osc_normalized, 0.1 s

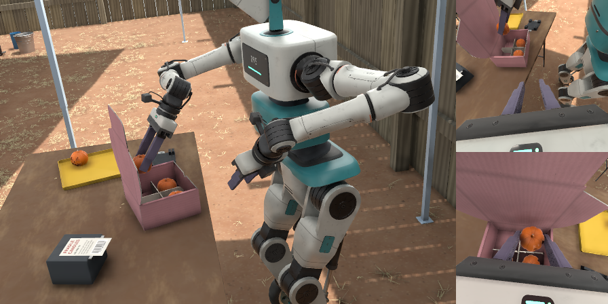R 533 -30 944, 58 2 -81, 4 -100 0, 63. L 324 286 974, 18 -67 -72, -97 -26 0, 39. Base. Camera 706 1440 1633, -27 -86 -42, -94 34 -9

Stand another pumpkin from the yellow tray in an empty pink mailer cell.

[0.008, 0.136, -0.023, 0.002, 0.000, 0.007, 0.11, 0.000, 0.000, 0.000, 0.000, 0.000, 0.000, 0.38, 0.000, 0.000, 0.000]
